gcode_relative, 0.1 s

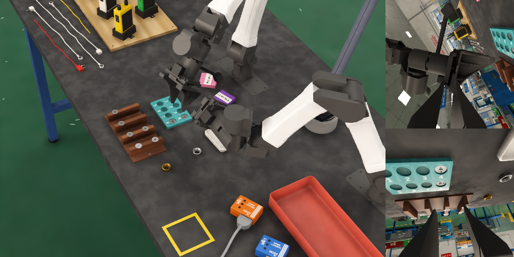R 347 -236 924, 63 10 -77, -13 99 1, 44. L 319 -129 1006, -10 -99 2, 65 -9 -75, 16. Camera 1095 893 2207, -40 -57 -71, -82 57 1

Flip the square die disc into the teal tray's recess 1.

T1 G91 G1 X18.0 Y-1.4 Z3.9 A-0.1 B0.2 C-0.8 S44.0
T2 G91 G1 X-1.7 Y-0.5 Z5.2 A-1.7 B-11.4 C0.4 S16.0
